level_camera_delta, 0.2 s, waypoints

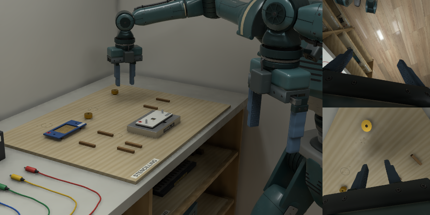R -113 484 1594, 0 100 0, 90 0 43, 40. L 201 322 779, 0 100 0, 37 0 -93, 110. Base. Camera 567, 1 34 94, 100 -2 0

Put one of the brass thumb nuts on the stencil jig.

R473503554501473501500 L500500500 B500500500
